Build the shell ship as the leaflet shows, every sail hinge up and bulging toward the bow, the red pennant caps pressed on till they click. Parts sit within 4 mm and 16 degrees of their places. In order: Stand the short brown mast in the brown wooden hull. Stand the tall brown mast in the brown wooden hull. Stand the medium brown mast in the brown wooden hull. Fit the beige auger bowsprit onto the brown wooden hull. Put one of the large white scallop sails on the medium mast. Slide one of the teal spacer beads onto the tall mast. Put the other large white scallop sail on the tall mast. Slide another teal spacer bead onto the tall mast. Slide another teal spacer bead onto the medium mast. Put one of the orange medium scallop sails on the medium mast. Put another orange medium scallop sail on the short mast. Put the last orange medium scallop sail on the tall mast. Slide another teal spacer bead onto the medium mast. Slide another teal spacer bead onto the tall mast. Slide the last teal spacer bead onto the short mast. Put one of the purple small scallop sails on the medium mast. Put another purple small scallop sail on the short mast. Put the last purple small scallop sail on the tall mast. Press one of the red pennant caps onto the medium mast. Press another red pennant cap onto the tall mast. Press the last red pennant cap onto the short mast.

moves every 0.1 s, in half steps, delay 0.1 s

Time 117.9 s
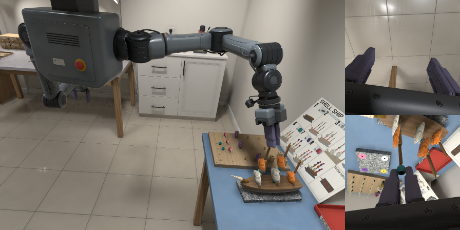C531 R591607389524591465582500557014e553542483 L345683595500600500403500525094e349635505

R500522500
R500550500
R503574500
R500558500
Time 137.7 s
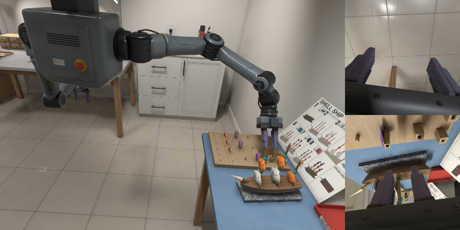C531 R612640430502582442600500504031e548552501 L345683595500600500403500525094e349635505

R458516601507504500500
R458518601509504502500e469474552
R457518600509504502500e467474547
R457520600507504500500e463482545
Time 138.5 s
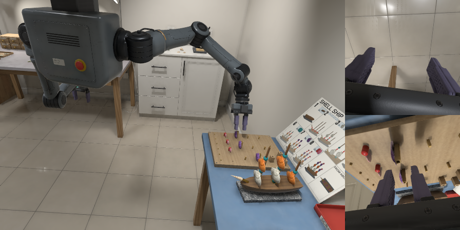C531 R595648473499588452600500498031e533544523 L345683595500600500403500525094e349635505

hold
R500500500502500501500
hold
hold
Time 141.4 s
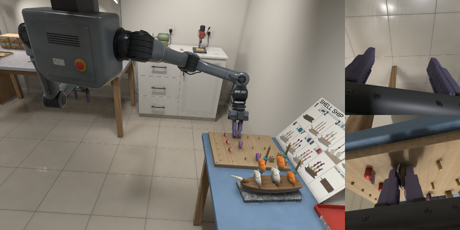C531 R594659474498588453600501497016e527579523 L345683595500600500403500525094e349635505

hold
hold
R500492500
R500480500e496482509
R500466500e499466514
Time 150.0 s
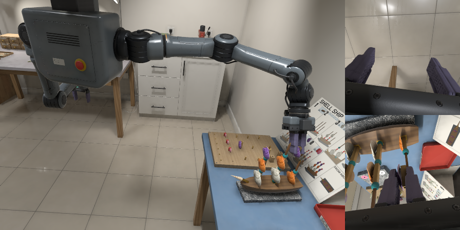C531 R622620397503588453600500507016e556546467 L345683595500600500403500525094e349635505

hold
hold
hold
R498512499
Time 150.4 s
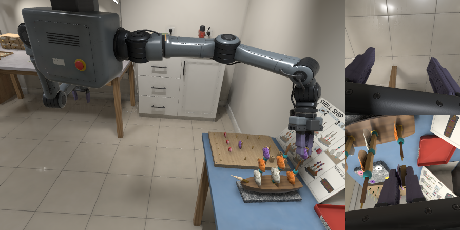C531 R623618393503588453600500507016e556546462 L345683595500600500403500525094e349635505

R498526496
R498536499
R499542502
R500550500
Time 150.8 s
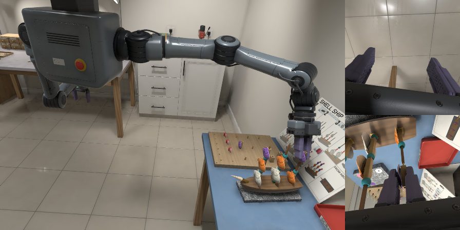C531 R623623393503588453600500507016e556548462 L345683595500600500403500525094e349635505

R501552498
R502540501
R502522501498500499515
R502512501
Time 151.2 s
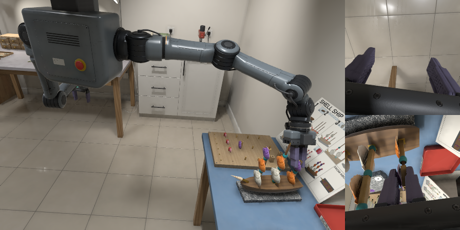C531 R623633392503588453600500507016e556552461 L345683595500600500403500525094e349635505

hold
R500502500
hold
hold
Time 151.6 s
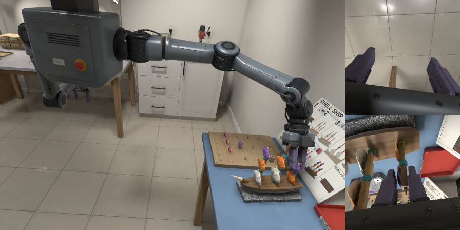C531 R623635393503588453600500507030e556552461 L345683595500600500403500525094e349635505

hold
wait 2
R494492531
R489488562
R477494583502502501500
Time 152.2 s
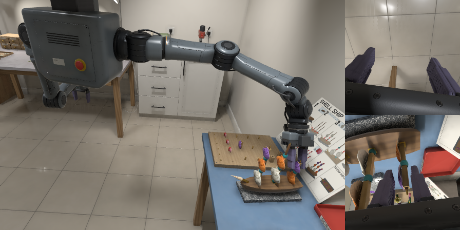C531 R623634395503588453600500507031e556552464 L345683595500600500403500525094e349635505

R461504588502504501500
R454512588500506500500
R449518587e471496601
R449522587500504500500
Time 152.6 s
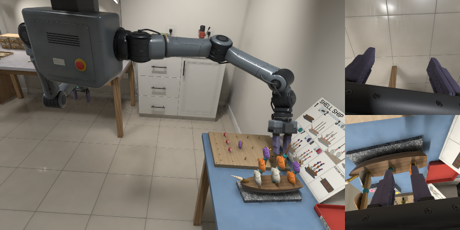C531 R616634414503588453600500505031e553551487 L345683595500600500403500525094e349635505

R451524585500506500500
R452526584499506502500
R452530584499506502500
R453534585
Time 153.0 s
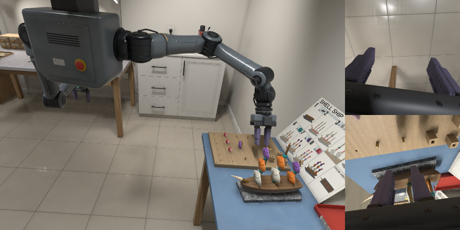C531 R605640433501588453600499501031e545551506 L345683595500600500403500525094e349635505

R457536583500504500500
R464534571502504501500
R473530552502504501500
R487518528
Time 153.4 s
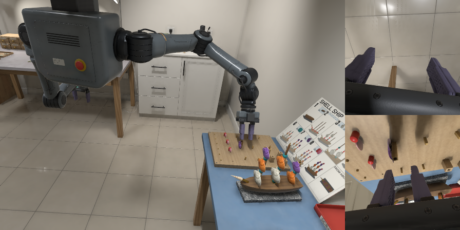C531 R595647451499588453600500498031e537552519 L345683595500600500403500525094e349635505

hold
hold
hold
hold
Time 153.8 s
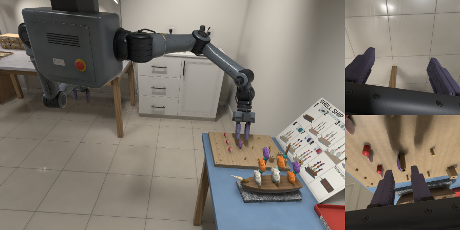C531 R594650455499588453600500497031e536553521 L345683595500600500403500525094e349635505

hold
R500518497
R499536494
R499540492e510518487
R499536492499500502469
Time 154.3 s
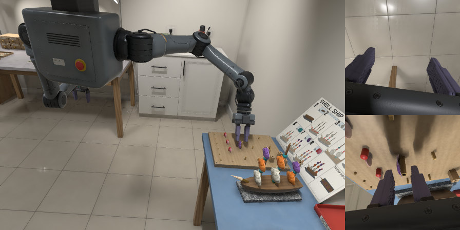C531 R594654454499588453600500497031e536555520 L345683595500600500403500525094e349635505

R499524494
R501512498
hold
R500502500
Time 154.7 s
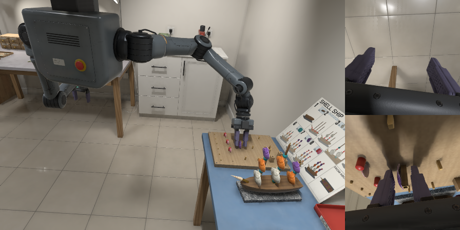C531 R593659453498588453600501497031e538558518 L345683595500600500403500525094e349635505

hold
hold
hold
hold
R500492500
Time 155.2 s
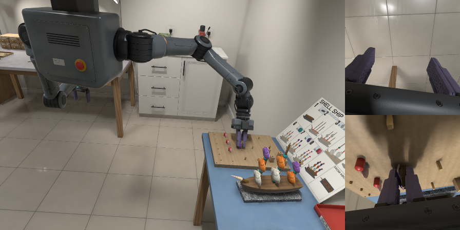C531 R594659453498588453600500497016e538558518 L345683595500600500403500525094e349635505

R500480500
R500464500
R500454497
R506442479500498500500
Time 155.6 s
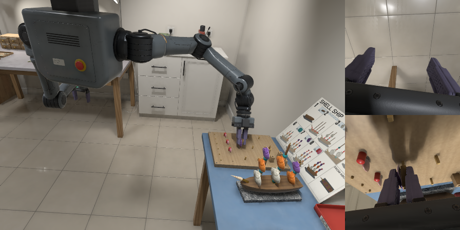C531 R593655453498588453600500497016e537556519 L345683595500600500403500525094e349635505

R511432458
R515430441500498500500
R516430432500496500500
R516432429500496500500
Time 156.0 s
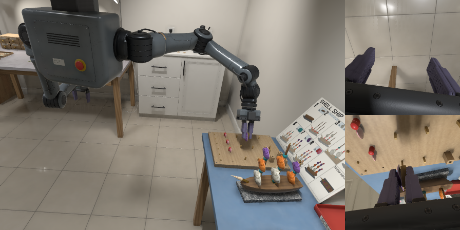C531 R595640445499588453600500498016e538549517 L345683595500600500403500525094e349635505

R516434429500496500500
R517436428500496500500
R518436426500494500500e525474454
R517436425e525474451
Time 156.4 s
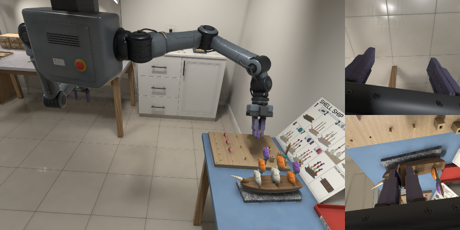C531 R599625429501588453600500502016e543545509 L345683595500600500403500525094e349635505

R515438426498496499500e522478451
R517438425498496499500
R515440424500496500500
R516442422
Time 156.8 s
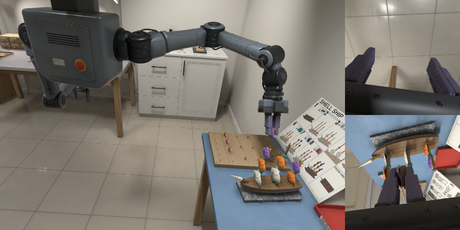C531 R603611412503588453600500505016e549539498 L345683595500600500403500525094e349635505

R518446423500498500500
R513458432
R510470447
R504486471
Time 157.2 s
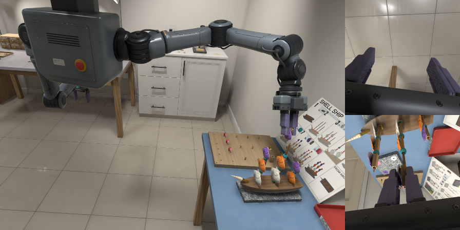C531 R606600395503588453600500507016e553535483 L345683595500600500403500525094e349635505

R502496491
hold
hold
R498512499
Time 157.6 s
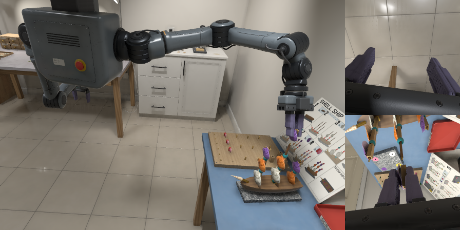C531 R607598392503588453600500507016e553535479 L345683595500600500403500525094e349635505

R500526497
R498536499
R500542500
R500550500
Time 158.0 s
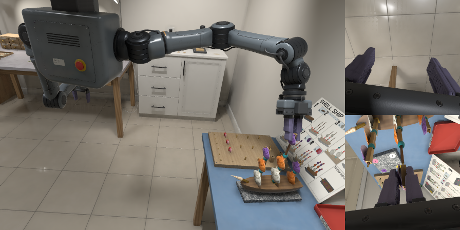C531 R606603391503588453600500507016e554537479 L345683595500600500403500525094e349635505

R500554500
R500540500
R500522500500498500515
R500510500
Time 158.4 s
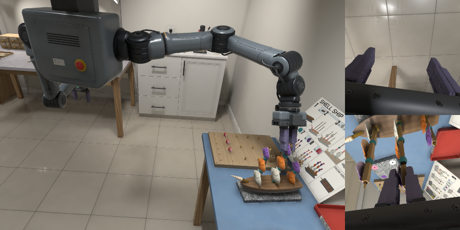C531 R606613391503588453600500507016e554541479 L345683595500600500403500525094e349635505

R500506500
hold
hold
hold
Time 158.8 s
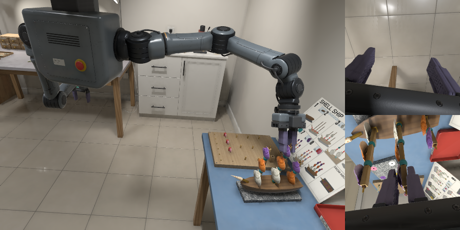C531 R607615391504588453600500508027e554541479 L345683595500600500403500525094e349635505

hold
hold
hold
hold
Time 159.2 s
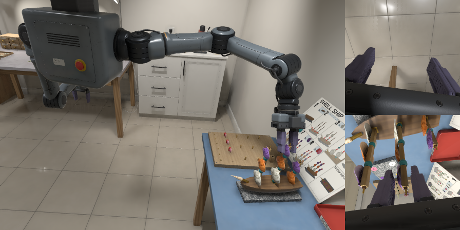C531 R606615391504588453600500508031e554541479 L345683595500600500403500525094e349635505

R496494535
R493490570500500500496
R488494596
R482500604
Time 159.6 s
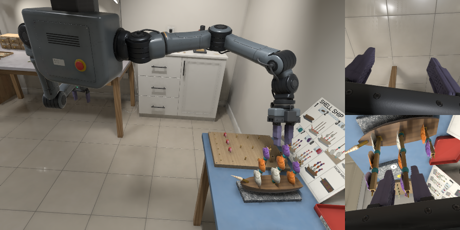C531 R605613401504588453600500508031e553540486 L345683595500600500403500525094e349635505

R476508605e463492589
R470518603e458492586
R468526602
R468534599500502500500
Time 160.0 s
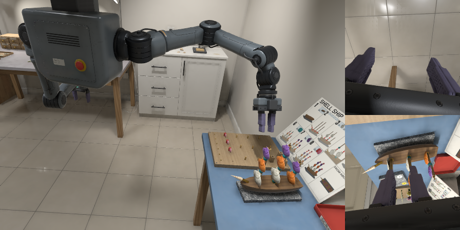C531 R600616425504588453600500508027e545539506 L345683595500600500403500525094e349635505

R466542595502504501500
R465546593503506502500
R466550592504508501500
R467554590503508500500
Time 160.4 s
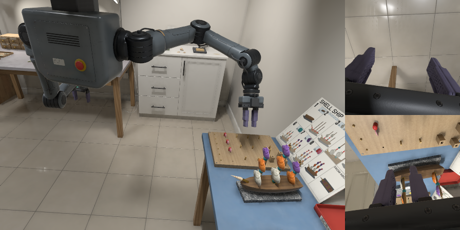C531 R592626447502589454600500505027e535541521 L345683595500600500403500525094e349635505

R468558586503508500500
R467564583504508501500
R468568579504506501500
R472570574503504500500
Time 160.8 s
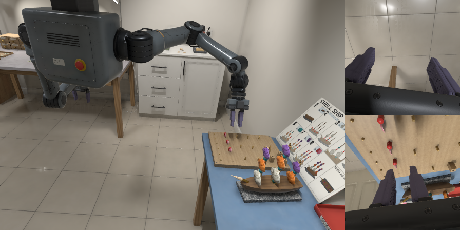C531 R585639466499590456600500498027e527544530 L345683595500600500403500525094e349635505

R475564564e480518517
R479554547
R489530524
R498510506
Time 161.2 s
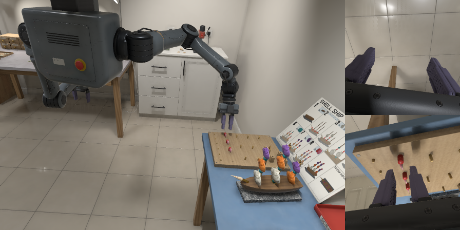C531 R580653478499590457600500497027e522548534 L345683595500600500403500525094e349635505

hold
hold
hold
hold
R501512496
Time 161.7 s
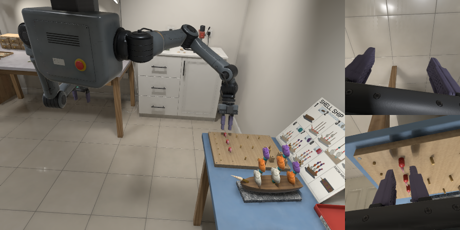C531 R580653478499590457600500497027e522549534 L345683595500600500403500525094e349635505

R500526493
R500532490
R500530490502500501473
R500520493
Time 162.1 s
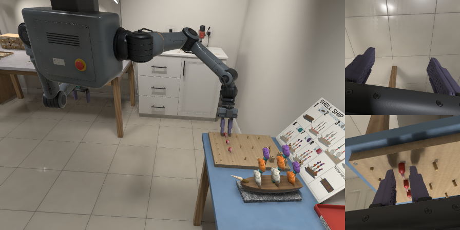C531 R580658477499590457600500497027e523553533 L345683595500600500403500525094e349635505

R500510497
hold
hold
hold
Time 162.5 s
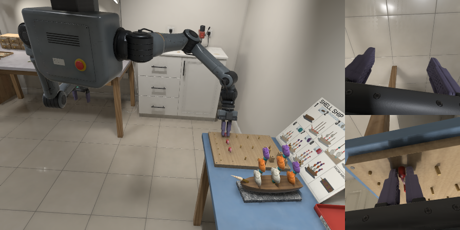C531 R580661476499591458600500497012e524554532 L345683595500600500403500525094e349635505

hold
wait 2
R500484500
R502466494
R507450470
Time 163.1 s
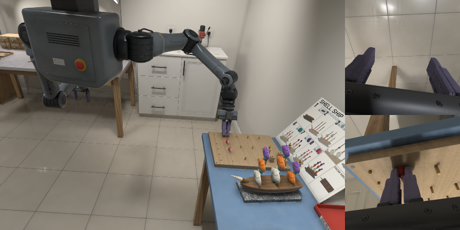C531 R580659476499591458600500497011e524554532 L345683595500600500403500525094e349635505

R515438444
R518436423
R518438416500498500500e530472473
R516440412
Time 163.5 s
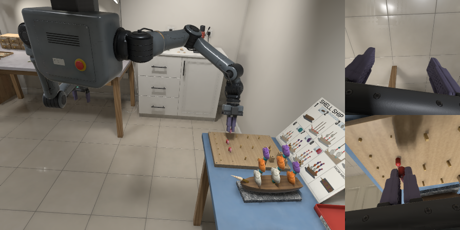C531 R583646465499591458600500497011e527548530 L345683595500600500403500525094e349635505

R516440412500496500500
R515440411
R512442411499496502500
R511444408
